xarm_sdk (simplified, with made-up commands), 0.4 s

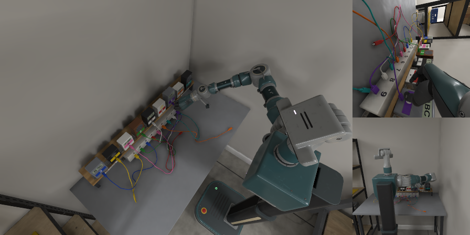R 640 -222 151, 72 -3 -69, 5 100 1, 16, tips 15 25 124, 15 69 125, 7 44 74, -10 40 66, -21 39 60. Base. Camera 226 383 1119, 31 -45 -83, -82 -57 0
arm.set_servo_cartesian([639.8, -221.5, 151.0, 179.2, 46.1, 176.7])
arm.set_gripper_position(142)
arm.move_thumb(15.1, 25.1, 124.3)
arm.move_index(14.9, 68.6, 125.4)
arm.move_middle(6.6, 43.6, 74.3)
arm.move_ring(-9.9, 40.5, 66.1)
arm.move_little(-21.5, 39.0, 59.7)
base.move(0.0, 0.0, 0.0)

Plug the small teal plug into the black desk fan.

arm.set_servo_cartesian([632.6, -221.6, 152.5, 179.2, 46.0, 176.8])
arm.set_gripper_position(132)
arm.move_thumb(15.1, 26.6, 124.3)
arm.move_index(14.9, 66.9, 125.4)
arm.move_middle(6.5, 43.7, 74.0)
arm.move_ring(-9.9, 40.5, 65.9)
arm.move_little(-20.8, 39.1, 59.1)
